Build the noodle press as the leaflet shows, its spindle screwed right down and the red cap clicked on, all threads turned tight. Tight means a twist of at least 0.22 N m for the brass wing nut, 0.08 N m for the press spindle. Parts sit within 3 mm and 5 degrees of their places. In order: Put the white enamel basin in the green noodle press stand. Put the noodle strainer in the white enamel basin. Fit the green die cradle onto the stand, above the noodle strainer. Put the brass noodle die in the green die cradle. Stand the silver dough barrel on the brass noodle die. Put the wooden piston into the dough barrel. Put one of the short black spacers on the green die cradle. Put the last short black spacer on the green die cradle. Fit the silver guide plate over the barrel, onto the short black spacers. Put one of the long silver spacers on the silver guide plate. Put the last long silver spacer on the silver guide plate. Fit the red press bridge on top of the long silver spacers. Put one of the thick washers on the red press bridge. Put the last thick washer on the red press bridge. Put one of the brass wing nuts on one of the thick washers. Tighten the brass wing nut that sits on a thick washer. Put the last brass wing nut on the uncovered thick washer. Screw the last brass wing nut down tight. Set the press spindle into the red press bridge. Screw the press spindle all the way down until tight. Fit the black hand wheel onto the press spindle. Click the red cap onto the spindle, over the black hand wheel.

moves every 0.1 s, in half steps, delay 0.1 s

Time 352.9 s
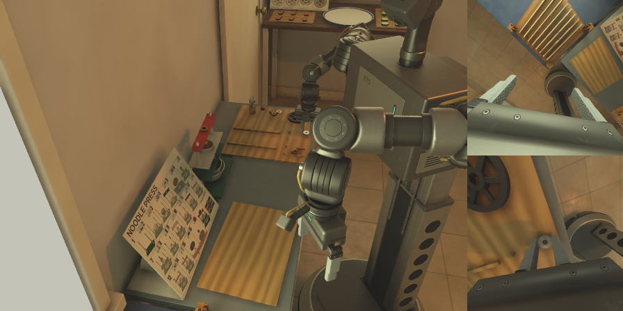C538 R577787658500600500593500464027e624680671 L538679394500600500469500595110e600603390

R454444464
R434442451e427482522
R424444442e406482524
R415450434e384484521
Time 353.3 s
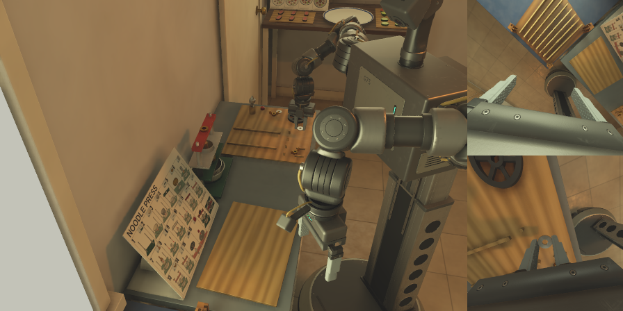C538 R567777651500600500593500464027e616676674 L538679394500600500469500595110e600603390

R411454431e358472514
R409454430e337450505
R412456429e336444491
R413456426e346454478
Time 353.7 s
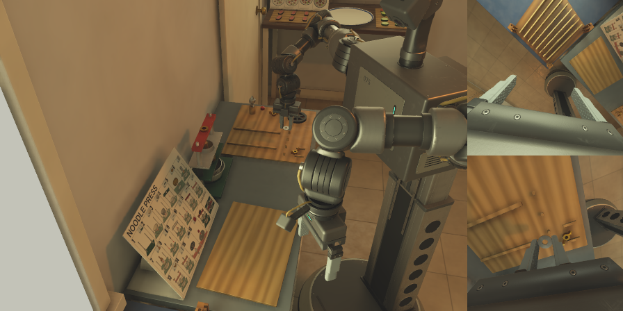C538 R549768638500600501593500464027e589670677 L538679394500600500469500595110e600603391

R412454427e366470469
R413454426e382484462
R410452430
R413452431
